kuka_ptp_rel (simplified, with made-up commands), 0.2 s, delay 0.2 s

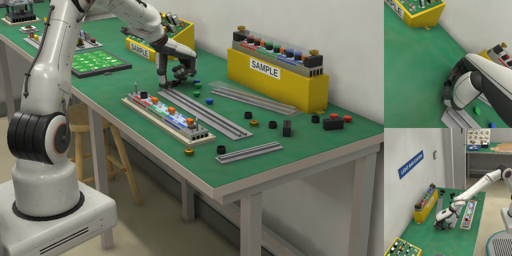R joints -24 28 90 -38 33 36, 732 261 -2, 2 0 -100, 100 2 2, 7, tips 24 46 155, 25 88 157, 9 62 105, -14 57 94, -30 55 84. Torso joints 334. Base. Camera -604 -1176 688, 64 66 -39, 71 -71 -3

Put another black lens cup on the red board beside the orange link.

PTP_REL {A1 -0.03, A2 -0.72, A3 -0.33, A4 0.59, A5 1.07, A6 -1.27}
GRIP(0.0)
SET_thumb({thumb_x 0.5, thumb_y 1.9, thumb_z -0.6})
SET_index({index_x 0.5, index_y -1.7, index_z -0.5})
SET_middle({middle_x 0.0, middle_y 0.0, middle_z -3.3})
SET_ring({ring_x 0.0, ring_y 0.0, ring_z -1.5})
SET_little({little_x 0.9, little_y 0.5, little_z -2.6})
